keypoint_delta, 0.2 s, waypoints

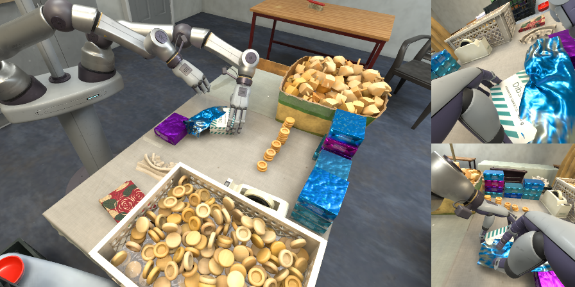R -28 524 846, 35 87 35, 67 3 -74, 0, tips 17 35 137, 24 67 138, 6 36 99, -11 31 88. L 90 628 780, -17 99 -3, 6 4 100, 106, tips 17 18 131, 29 -124 132, 5 -121 134, -18 -118 133. Camera 657, 3 70 71, 100 -4 0

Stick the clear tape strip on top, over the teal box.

R500500499498500504504500498t500500500i500500500m500500500r500500500 L498501499504499502504501502t499495502i505510503m495505501r500500500
